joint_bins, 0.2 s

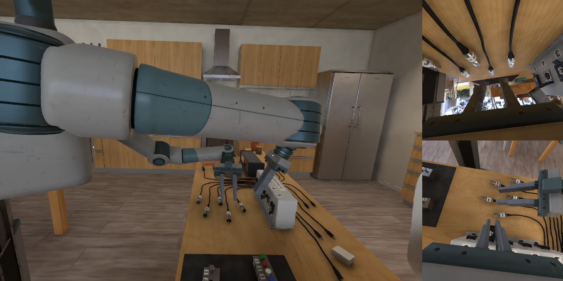R joints 83 15 -99 53 -64 87 -114, 675 -82 105, -38 24 -89, 52 85 0, 14. L joints 47 12 -39 60 96 -100 -90, 589 -6 65, -49 -72 -48, 83 -56 0, 40. Torso joints 771. Base. Camera 134 -562 453, 53 82 -21, 84 -54 3

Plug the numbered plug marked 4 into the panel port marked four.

128 127 128 125 129 130 127 20 128 128 128 127 128 128 127 80 128 128 128 128
